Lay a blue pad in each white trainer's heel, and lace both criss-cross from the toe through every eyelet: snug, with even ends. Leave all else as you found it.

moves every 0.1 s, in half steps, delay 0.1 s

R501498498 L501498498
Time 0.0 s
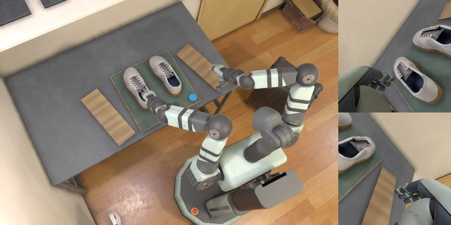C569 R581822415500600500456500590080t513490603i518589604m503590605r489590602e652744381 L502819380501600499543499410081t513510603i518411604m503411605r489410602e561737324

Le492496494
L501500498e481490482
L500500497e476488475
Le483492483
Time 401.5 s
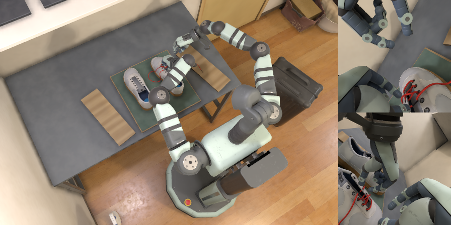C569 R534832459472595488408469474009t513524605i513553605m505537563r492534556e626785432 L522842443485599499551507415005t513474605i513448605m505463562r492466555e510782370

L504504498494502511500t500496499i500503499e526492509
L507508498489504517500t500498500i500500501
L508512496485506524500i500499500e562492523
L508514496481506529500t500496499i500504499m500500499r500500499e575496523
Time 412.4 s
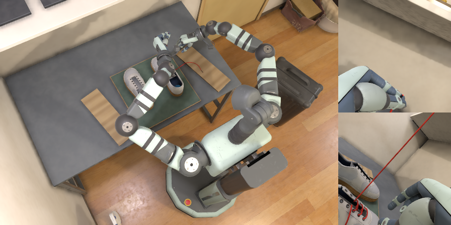C569 R538827458461589475410458491009t513524605i513553605m505537563r492534556e634789433 L519769442553526581584500445000t511463605i514456606m505462555r492465549e478770335

R520472491472520515500 L500510497
R519472492472520515500
R518472491472520515500
R518472491470520514500e539538491
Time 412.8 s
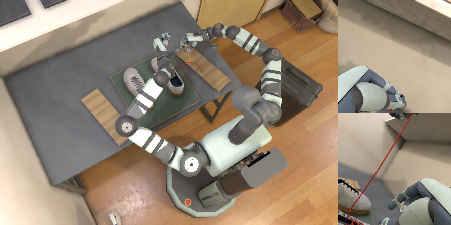C569 R541821456447577465416448514009t513524605i513553605m505537563r492534556e645795432 L519770442553526581584500445000t511463605i514456606m505462555r492465549e478770334

R518472491470520514500
R516472490470522517500
R515472489472520515500
R510472488472520515500
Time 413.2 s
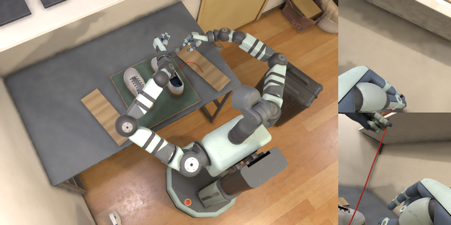C569 R544815455433562459426445538009t513524605i513553605m505537563r492534556e654802429 L519770442553526581584500445000t511463605i514456606m505462555r492465549e478771334

R507470488472520515500
R505472488472520515500
R503472487472520515500
R499472486472520515500
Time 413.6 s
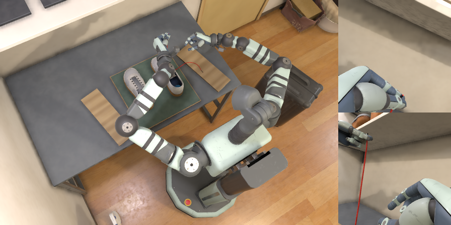C569 R546809453421545458438447559009t513524605i513553605m505537563r492534556e661806426 L519770442553526581584500445000t511463605i514456606m505462555r492465549e478771334

R496470486472520515500
R493470486472520515500
R491472485472520515500
R487470484472520515500
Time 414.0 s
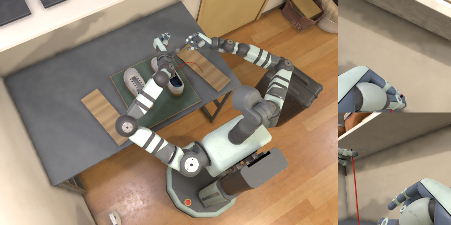C569 R544802450411528463454455577009t513524605i513553605m505537563r492534556e664808424 L519770442553526581584500445000t511463605i514456606m505462555r492465549e478771334

R483468483472520515500e487516503
R478468482472520515500e479516506
R476470482470520514500e472516508
R476468482472520515500
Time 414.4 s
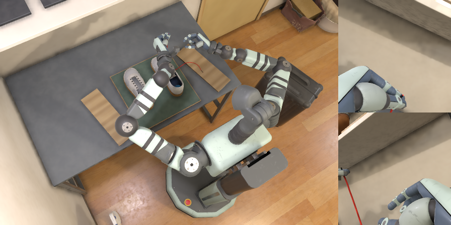C569 R541795448405510472470469590009t513524605i513553605m505537563r492534556e663811425 L519770442553526581584500445000t511463605i514456606m505462555r492465549e478770334

R476468482472520515500
R474466481472520515500
R473466483473520514500
R470468483473520514500
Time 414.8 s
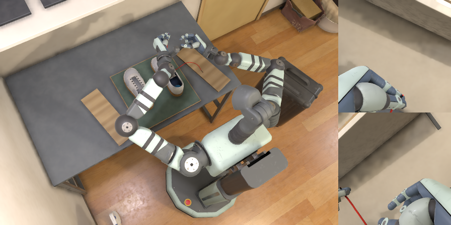C569 R535788445401495485486486598009t513524605i513553605m505537563r492534556e655813427 L519770442553526581584500445000t511463605i514456606m505462555r492465549e478770334

R466472485477518512500
R465478486485512509500
R468488492
R481494498
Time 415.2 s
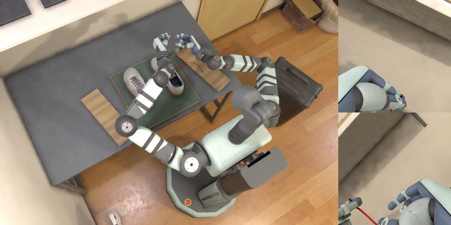C569 R529783443401486496496499600009t513524605i513553605m505537563r492534556e643814430 L519770442553526581584500445000t511463605i514456606m505462555r492465549e478770334

R494498498500500500500
hold
hold
R501498498
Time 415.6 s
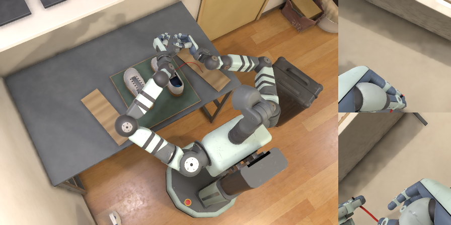C569 R526783443401486497497500600009t513524605i513553605m505537563r492534556e640814431 L519770442553526581584500445000t511463605i514456606m505462555r492465549e478770334

hold
hold
hold
hold
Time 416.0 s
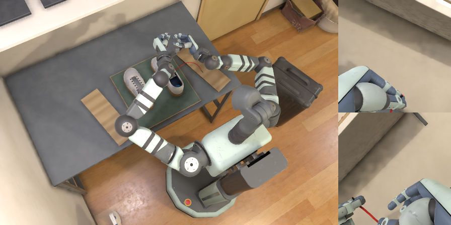C569 R526783443401486497497500600009t513524605i513553605m505537563r492534556e640814431 L519770442553526581584500445000t511463605i514456606m505462555r492465549e478770334

hold
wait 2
R493498496
R482498493
R466498490
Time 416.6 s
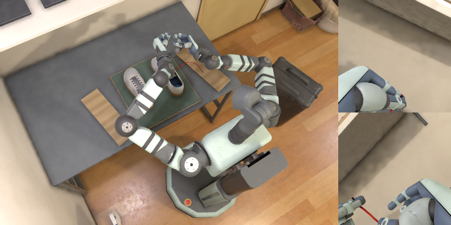C569 R526783443401486497497500600009t513524605i513553605m505537563r492534556e640814431 L519770442553526581584500445000t511463605i514456606m505462555r492465549e478770334

R458496488e452506502
R461496491e456508500
R473496496
R488496498 L503498497
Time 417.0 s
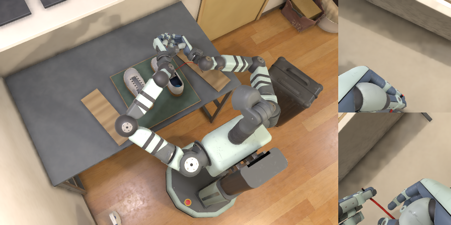C569 R518783442401486497497500600009t513524605i513553605m505537563r492534556e632815431 L519770442553526581584500445000t511463605i514456606m505462555r492465549e478770334

hold
hold
hold
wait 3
Rt500503500
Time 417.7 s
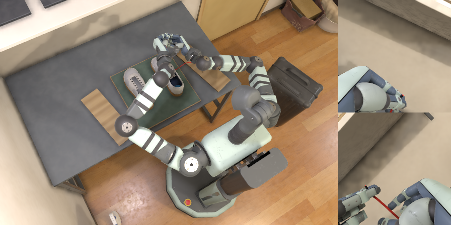C569 R517782442401486497497500600009t513524605i513553605m505537563r492534556e630814431 L519770442553526581584500445000t511463605i514456606m505462555r492465549e478770334

Rt500506500i500497501
hold
Rt500505500i500496500
Rt500505500i501494500
Rt500505500i501494500
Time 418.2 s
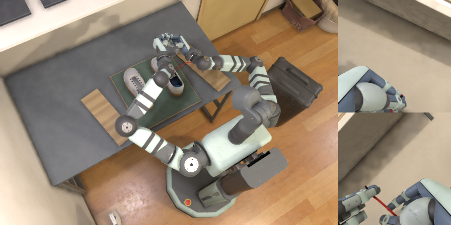C569 R517782442401486497497500600002t513529605i513551606m505537563r492534556e630814431 L519770442553526581584500445000t511463605i514456606m505462555r492465549e478770334

Rt500505500i501494500
Ri500495499
Rt500506498i501493498m500500499r500500499
Rt500507497i501492497m500500497r500500497
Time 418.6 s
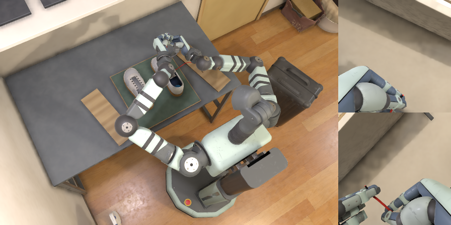C569 R517782442401486497497500600000t513534605i514545606m505537563r492534556e630814431 L519770442553526581584500445000t511463605i514456606m505462555r492465549e478770334

Rt500505498i501494498
Rm500500497
Rm500500497r500500498
hold
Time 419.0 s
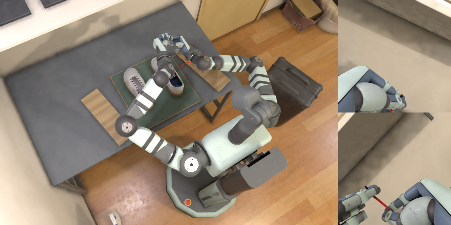C569 R517782442401486497497500600000t513535604i514543605m505537560r492534553e630814431 L519770442553526581584500445000t511463605i514456606m505462555r492465549e478770334

Ri501496499 L499496492t502494498i500504498m500501501r500500501
L493494484t501505500i499496500m500500502r500501504
L486492476t501511499i498488500m500501504r500501505
R501498498t501507498i501493497m500500499r500501499 L481492469500502500500t502512499i498485501m500500505r500501505
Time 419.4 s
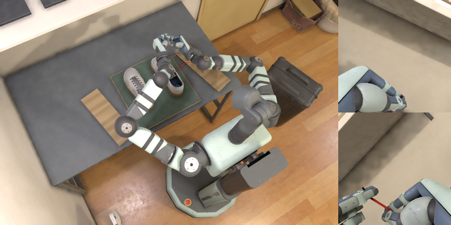C569 R517782442401486497497500600000t513535604i514544606m505537557r492534551e630814431 L519770441553526581584500445000t511464605i514457605m505463555r492465549e477770333

R507502511501498496500 L474506466500510510500t501510499i499490499m500500505r500501504
R515506528505498491500m500500499r500501499 L468522466501518521500t501505500i500496499m500501503
R529514555510494482500m500500499r500500499 L469536475501524527500t500502500i500500499m500500502
R540520577516492474500t501506498 L473540483503526528500
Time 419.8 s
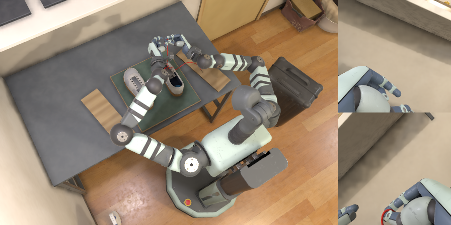C569 R518783444401489496496499600000t512535604i514543605m505537557r492535551e632814431 L513771434556529578580506440009t513476604i513445605m505463561r492466555e473773325

R549526592517492470500 L476542488501528530500m500500501
R549528592518490468500e545474499 L478542489501528530500e485542472
R543530580517490467500e533478498 L476542488501528530500
R534532559517490467500 L476542488501526530500
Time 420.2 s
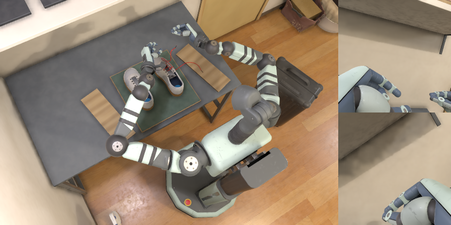C569 R526789462401510490489488599000t512535604i514543605m505537556r492535550e644808431 L508780431562541567564523426009t513476604i513445605m505463562r492466556e469782317

R525534539518490468500 L477542487501526530500
R522538526520490467500 L479542488501528530500
R517540514520490467500 L482542490501528530500
R514542509520490467500t501505499i500495499 L485542493501528530500
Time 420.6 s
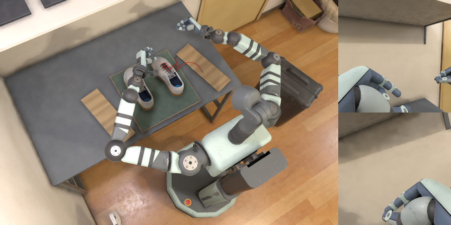C569 R532797471407534486478480595000t512535604i514543605m505537556r492535550e647803431 L503790429564553555543536417009t513476604i513445605m505463563r492466556e467786313

R512542505520490467500m500500501 L488542495500528528500
R510540500520490467500t501504498r500500501 L490542497503528528500
R508542499517490467500t501504498i501495498 L493542499503526528500
R508544496517490467500m500500501 L496542502501526530500
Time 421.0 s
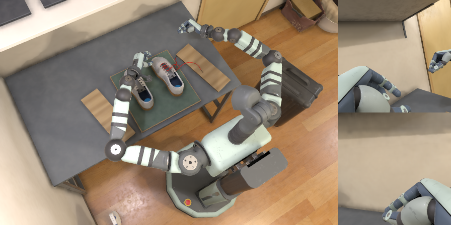C569 R535807473419557486465474590000t512535605i514544606m505537556r492535550e647799431 L500799428562565544517543411009t513476604i513445605m505463563r492466556e467787314

R507542495520490467500e482492503 L499542504501528530500
R506542492520490467500 L503542505501528530500
R505544488520490467500 L506544508501526530500
R502542481518490468500 L510542510501526530500
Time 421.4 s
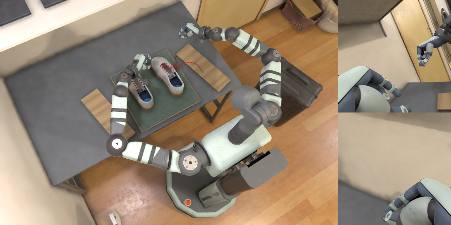C569 R537817473436576489453472584000t512535604i514544605m505537557r492535551e644797432 L499809428554577534490546412009t513476604i513445605m505463563r492466556e468786319

R497542469518490468500 L514544514501526530500
R495540459518492468500 L516544516501528530500
R491536448518492468500i501496499 L516546516501528530500
R487532440516492472500 L516544516501526530500
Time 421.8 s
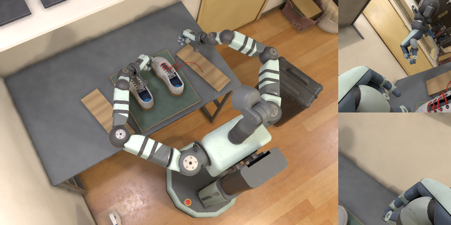C569 R537827467456590496441474576000t512535604i514544605m505537557r492535551e640794433 L501818431542587526464542417009t513476604i513445605m505463563r492466556e471784328

R484528432514492473500t501504499e451492503 L517544514503526528500
R482526433513492477500 L515538513502524525500
R486520444511494480500 L512530510501518521500
R491514461509496486500 L509518508501512514500
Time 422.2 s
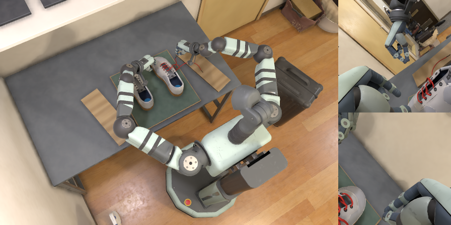C569 R534833455474596505432478570000t512535604i515544606m505537557r492535551e632791433 L503828435529593521442534426009t513476604i513445605m505463563r492466556e476782337

R497504479504498493500t501503498 L504508501
L501502498500502503500
L501500498
Ri501497499
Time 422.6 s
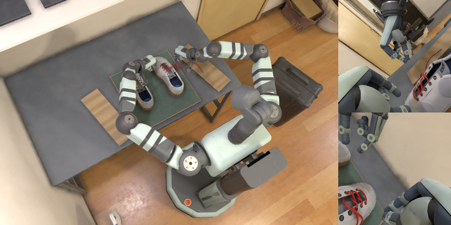C569 R533835450480598507429481568000t512535604i515543606m505537557r492535551e627790433 L504831436524595520436531430009t513476604i513445605m505463563r492466556e477781340

hold
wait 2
L504500498
hold
hold
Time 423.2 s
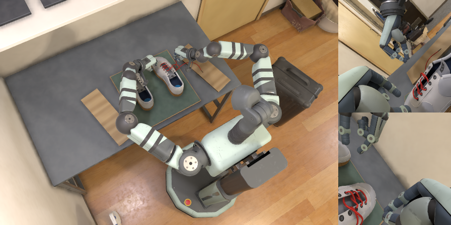C569 R533835450480598507429481568000t512535603i515543606m505537557r492535551e627790433 L504831436523595520435530430009t513476604i513445605m505463563r492466556e477781340

L501498498
hold
Rt500502500i500499500
Rt500492502i499511502m500500501
Rt500477503i498525502m500500502r500499502
Rt500461501i498541498m500500504r500499503
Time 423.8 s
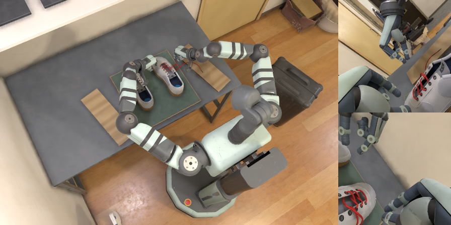C569 R533835450480598507429481568000t512531605i515548607m505537558r492535551e627790433 L504831436523595520435531430009t513476604i513445605m505463563r492466556e478781340

Rt501464498i499534497m500500504r500499504
hold
Rt500487497i499514496r500500502
hold
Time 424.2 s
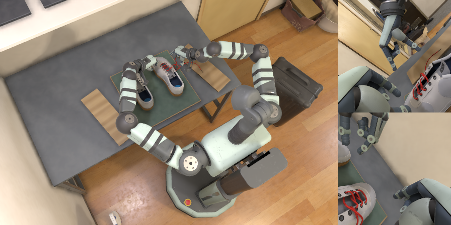C569 R533835450480598507429481568053t513493604i514581606m505537562r492534555e627790433 L504831436523595520435531430009t513476604i513445605m505463563r492466556e478781340

Ri500507498
Rt500499500
R501500498500498500500t500505501i500495501
R503502503501494498500t500509501i499491500
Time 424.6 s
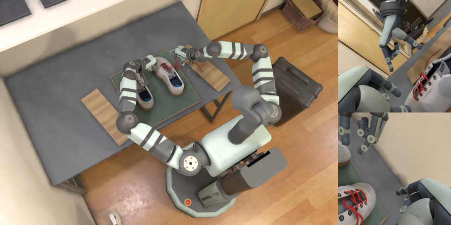C569 R533835450480598507429481568062t512489603i513589604m505537562r492534555e627790433 L504831436523595520435531430009t513476604i513445605m505463563r492466556e478781340

R507506511501486498500t500511498i499489496
R511510522503478497500t501511494i500490491
R514514527504472495500i500491488
R514516530502468494500i501491491
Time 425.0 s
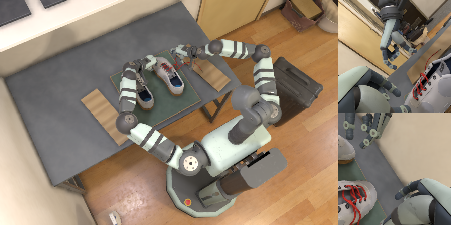C569 R534837453482598506421481559038t514504603i513574599m505537562r492534555e630791433 L504831436523595520435531430009t513476604i513445605m505463563r492466556e478781340

R514516530502466494500t496495494i501491495
R513516531504466495500t498495491i501490498
R511518530503466497500t498499488i501490499
R511524527501466496500t499505491i501490500
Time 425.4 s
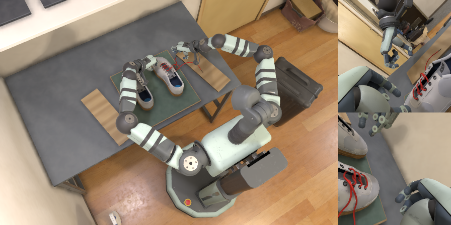C569 R537841460484599504409484538032t513505598i514562591m505537562r492534555e634792433 L504831436523595520435530430009t513476604i513445605m505463563r492466556e478781340

R509530523502466494500t501509494i501495500
R505538522502466494500t501510497i500496501
R500546518501466496500t501510499i500498500e460522501
R497554513500468497500t501510499
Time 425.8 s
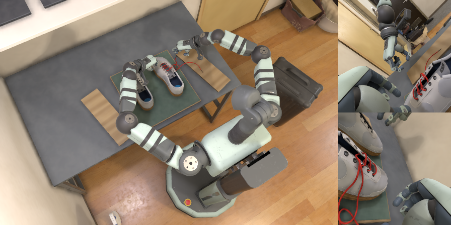C569 R538848465487599502402487515019t513515591i514555592m505537562r492534555e631793433 L504831436523595520435530430009t513476604i513445605m505463563r492466556e478781340

R497556510500468497500t501509500
R497554510501470498500t500499499i501497499r500500499
R496546507501476498500t500497500i500499500r500500501
R497532503501482498500t500500499r500500501
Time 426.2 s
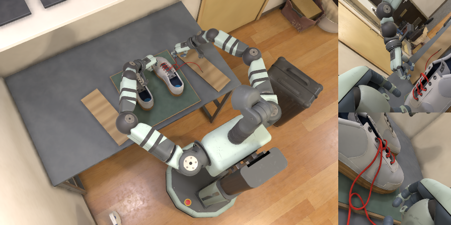C569 R537860468489599499401489493011t514522590i515553591m505537562r492534555e622798433 L504831436523595520435530430009t513476604i513445605m505463563r492466556e478781340

R500516500t501503500r500500501
R501504498500496500500t501504500
Rt500501500i500499500r500500499
Rt500502499i501497499m500500498r500500498
